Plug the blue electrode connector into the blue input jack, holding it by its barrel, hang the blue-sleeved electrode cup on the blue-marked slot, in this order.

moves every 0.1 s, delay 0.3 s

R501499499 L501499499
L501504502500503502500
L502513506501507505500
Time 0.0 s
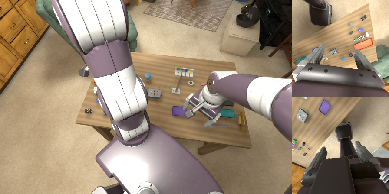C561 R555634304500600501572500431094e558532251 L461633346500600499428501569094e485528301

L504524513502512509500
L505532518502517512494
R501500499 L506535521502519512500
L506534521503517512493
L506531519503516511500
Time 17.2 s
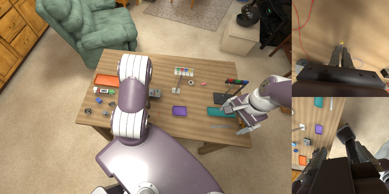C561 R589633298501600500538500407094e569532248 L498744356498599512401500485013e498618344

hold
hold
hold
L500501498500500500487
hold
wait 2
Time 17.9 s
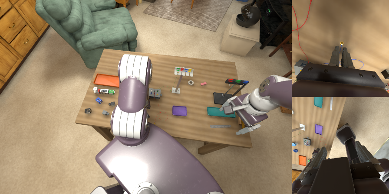C561 R589633299501600500538500407094e569532248 L498745356498599513401500485012e498618344

L502495500501499500500
L504486501502497499500
L506477501505492498500
L506473501509486498500
Re500499500 L507471501513480496500e510478491
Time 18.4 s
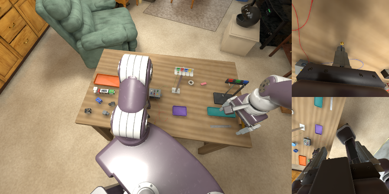C561 R589633298501600500538500407094e569532248 L498742356498599514402500483000e499616343

Re501499500 L508470500516477494500e514480493
Re500500501 L510471500517476492500e517483493
Re500500499 L512471501518475490500e521486493
Re499500499 L515471501518476488500e525489492
Re499500499 L516471501517477487500e528491489
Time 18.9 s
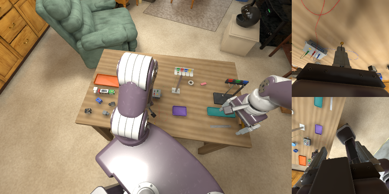C561 R589633299501600500538500407094e569532248 L502728357497594535414515452000e505605340

L517473500517477486500e531494485
Re501499501 L519474501517478484500e532497483
L520475501517479483500
L521476501516480482500
L522477501516481481500e531501474
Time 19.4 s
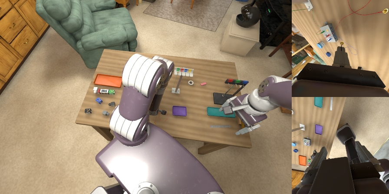C561 R589634299501600500538500407094e569532248 L511714359497579561448551431000e520600333

R499499498 L523479502516481480500e530503476
L524480503516482478500
L525480504516483477500
R499499499 L525481505516484477500
L525482505515485477500
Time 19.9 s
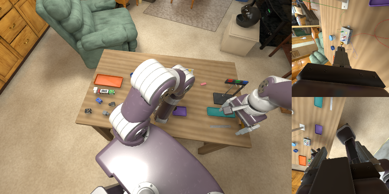C561 R589633298501600500538500407094e568532248 L522703360496560580495580440000e534600320

L525483506514486476500
L526484507514487475500
L525486508514488475500
L525486508514489475500
L525486509514489475500
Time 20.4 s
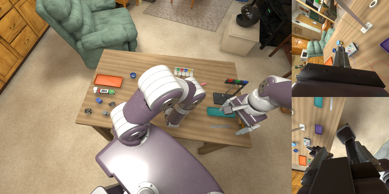C561 R588633299501600500538500407094e568532248 L536694364493539592545584468000e541603310

L524487510513490474500
L524487511513491474500
L523487511514492473500
L522488512514493473500
L521489513513494473500
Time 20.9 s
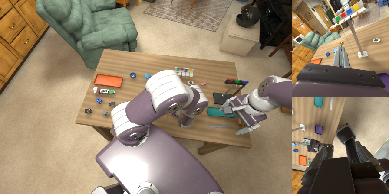C561 R588633298501600500538500407094e568532248 L549687370488519597582557499000e544609308

L518490513512494475500
L515491512510495479500
L512492511508497484500
L509492509506499489500
L506494506503500494500
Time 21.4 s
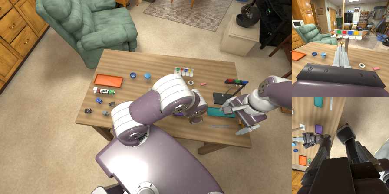C561 R588633298501600500538500407094e568532248 L560682377480503598597512519000e546617309

L502497503501500497500
hold
hold
L500499499
hold
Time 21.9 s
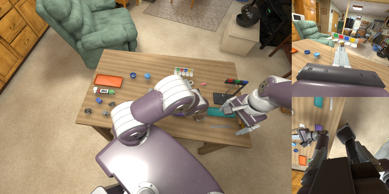C561 R588633298501600500538500407094e568532248 L563680380479500598598500521000e546619311

hold
hold
hold
hold
L498500500
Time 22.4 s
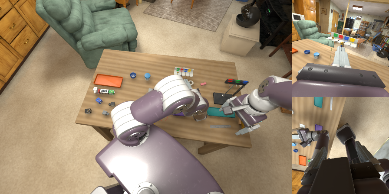C561 R588633298501600500538500407094e568532248 L563680380479500598598500521000e546619311

hold
hold
hold
hold
hold
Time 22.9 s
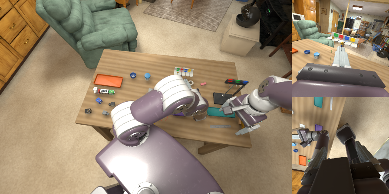C561 R588633298501600500538500407094e568532248 L563680381479500598598500521000e546619311

hold
hold
hold
hold
hold
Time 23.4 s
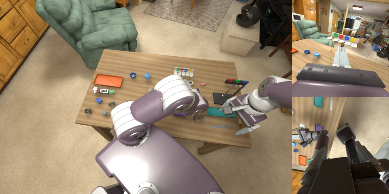C561 R588633298501600500538500407094e568532248 L563680381479500598598500521000e546619311

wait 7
L500499504
L500500509
L500500510
L500500508
L500499507
